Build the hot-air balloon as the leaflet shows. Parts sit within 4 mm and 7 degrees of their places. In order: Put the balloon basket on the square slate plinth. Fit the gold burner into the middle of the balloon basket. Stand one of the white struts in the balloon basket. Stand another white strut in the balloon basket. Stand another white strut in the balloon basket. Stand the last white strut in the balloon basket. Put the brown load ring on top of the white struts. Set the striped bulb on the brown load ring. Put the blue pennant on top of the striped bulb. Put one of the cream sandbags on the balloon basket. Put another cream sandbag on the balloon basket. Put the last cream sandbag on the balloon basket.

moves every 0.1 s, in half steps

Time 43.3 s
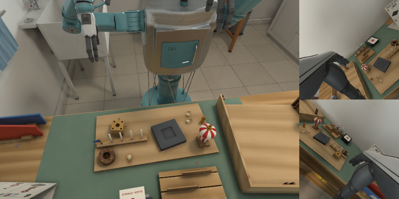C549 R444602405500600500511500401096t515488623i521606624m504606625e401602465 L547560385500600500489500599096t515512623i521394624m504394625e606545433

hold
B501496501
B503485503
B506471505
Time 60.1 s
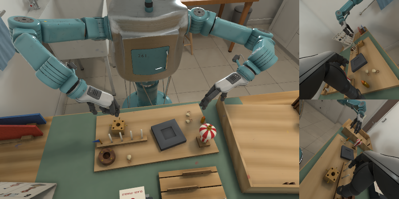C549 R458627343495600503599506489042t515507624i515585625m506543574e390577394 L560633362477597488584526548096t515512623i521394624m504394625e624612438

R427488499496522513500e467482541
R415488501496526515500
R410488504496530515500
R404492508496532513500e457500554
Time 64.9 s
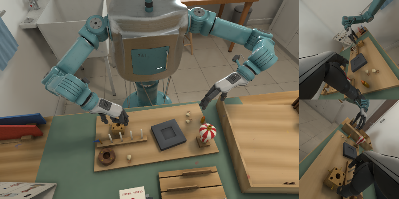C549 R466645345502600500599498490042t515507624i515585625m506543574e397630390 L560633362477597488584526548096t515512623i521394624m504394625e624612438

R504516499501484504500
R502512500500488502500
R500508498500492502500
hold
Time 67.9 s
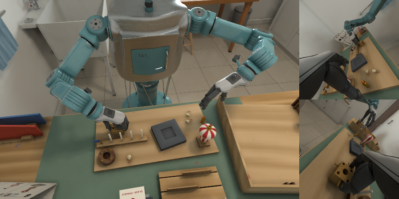C549 R466655344500600500600500497027t515517624i516574625m506543571e399634391 L560633362477597488584526548096t515512623i521394624m504394625e624613438

R500464500500496500500m500500497
R517450510500490500500m500500497
R550452526500486500500m500500497
R580466538500482500500
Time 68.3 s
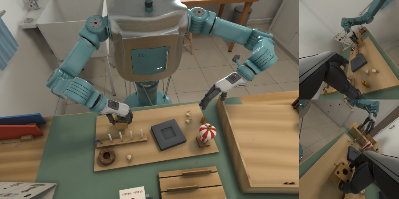C549 R473646348500600499600500505027t515517624i516574625m506544567e402631387 L560633362477597488584526548096t515512623i521394624m504394625e624612438

R594478542500482500500m500500497
R603486531500482500500
R606490508500482500500m500500497
R604490480502482498500
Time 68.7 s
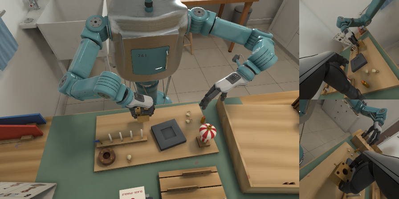C549 R495643352500600500598500519027t515517624i516574625m506544564e418630380 L560633362477597488584526548096t515512623i521394624m504394625e624612438

R600492459500482498500
R594494447500482500500m500501499
R586496448500482500500
R567508457498486498500
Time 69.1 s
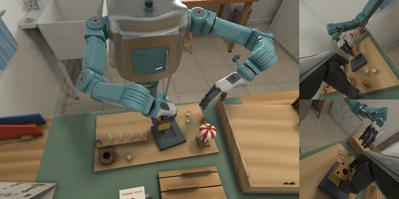C549 R514642342500600501595500532027t515517624i516574625m506544563e441621375 L561633362477597488584526548096t515512623i521394624m504394625e624612438

R544526470498490498500
R524534483498492498500
R509528493
R502518498498498500500
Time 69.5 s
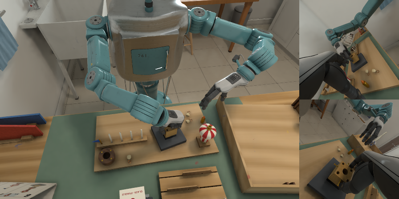C549 R519648339500600500593500536027t515517624i516574625m506545563e450619375 L560633362477597488584526548096t515512623i521394624m504394625e624613438

hold
hold
hold
R500500498499500492500
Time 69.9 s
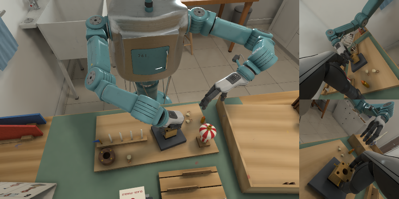C549 R519648339501600499593500536027t515517624i516574625m506545563e450619375 L560633362477597488584526548096t515512623i521394624m504394625e624613438

R499500496500502486500
R497500496498502486500
R496502501497502490500
R498506502497500494500
